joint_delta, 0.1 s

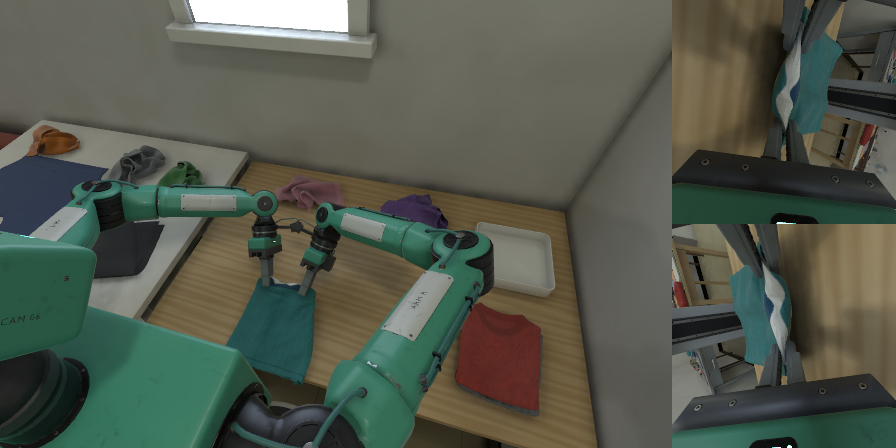R joints 78 24 -107 84 127 -80 -35, 463 -53 49, -69 22 -69, 70 0 -71, 7. L joints 71 25 -97 84 120 -86 -31, 463 51 51, -70 -21 -69, -70 0 71, 7. Torso joints 626. Base. Camera 59 -304 871, 60 22 -77, 28 -96 -5

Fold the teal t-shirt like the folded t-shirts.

R500483503451507477477499 L503482503452504481476499
